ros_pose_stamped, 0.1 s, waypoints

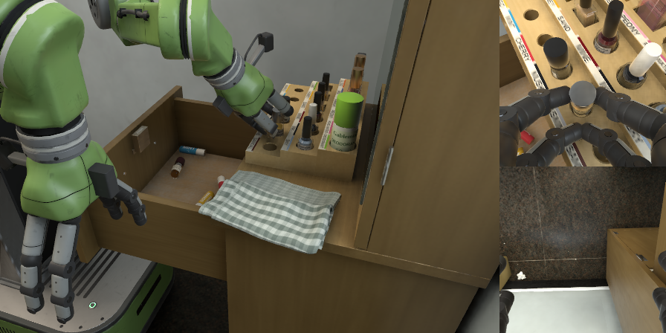R 454 -362 211, 0 0 -100, 0 100 0, 126, tips 19 -74 146, 18 74 147, -18 74 146, -18 -74 147. L 578 -19 232, 32 56 -77, 87 -49 0, 15, tips 19 15 146, 18 -16 146, -18 -6 146, -18 4 146. Base. Camera 725 -613 564, -24 78 -57, 95 30 1
right_pose: {position: {x: 0.4545, y: -0.3618, z: 0.2114}, orientation: {x: -0.001, y: -1.000, z: -0.001, w: 0.000}}
right_gripper: {position: 0.1261}
right_thumb: {thumb_x: 0.0186, thumb_y: -0.0744, thumb_z: 0.1464}
right_index: {index_x: 0.0184, index_y: 0.0739, index_z: 0.1466}
right_middle: {middle_x: -0.0184, middle_y: 0.0736, middle_z: 0.1464}
right_ring: {ring_x: -0.0184, ring_y: -0.0741, ring_z: 0.1466}
left_pose: {position: {x: 0.5785, y: -0.0190, z: 0.2321}, orientation: {x: -0.813, y: -0.472, z: -0.295, w: 0.172}}
left_gripper: {position: 0.0150}
left_thumb: {thumb_x: 0.0185, thumb_y: 0.0149, thumb_z: 0.1457}
left_index: {index_x: 0.0184, index_y: -0.0161, index_z: 0.1455}
left_middle: {middle_x: -0.0184, middle_y: -0.0055, middle_z: 0.1460}
left_ring: {ring_x: -0.0184, ring_y: 0.0045, ring_z: 0.1461}
base: {forward: 0.0000, left: 0.0000, turn_left: 0.000}

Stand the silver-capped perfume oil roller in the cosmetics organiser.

right_pose: {position: {x: 0.4544, y: -0.3618, z: 0.2114}, orientation: {x: -0.001, y: -1.000, z: -0.002, w: 0.000}}
right_thumb: {thumb_x: 0.0180, thumb_y: -0.0744, thumb_z: 0.1459}
right_index: {index_x: 0.0184, index_y: 0.0742, index_z: 0.1465}
right_middle: {middle_x: -0.0184, middle_y: 0.0739, middle_z: 0.1463}
right_ring: {ring_x: -0.0184, ring_y: -0.0740, ring_z: 0.1462}
left_pose: {position: {x: 0.5786, y: -0.0187, z: 0.2329}, orientation: {x: -0.813, y: -0.472, z: -0.295, w: 0.172}}
left_gripper: {position: 0.0018}
left_thumb: {thumb_x: 0.0185, thumb_y: 0.0159, thumb_z: 0.1457}
left_index: {index_x: 0.0184, index_y: -0.0161, index_z: 0.1465}
left_middle: {middle_x: -0.0184, middle_y: -0.0055, middle_z: 0.1470}
left_ring: {ring_x: -0.0184, ring_y: 0.0045, ring_z: 0.1471}
base: {forward: -0.0002, left: 0.0001, turn_left: 0.000}
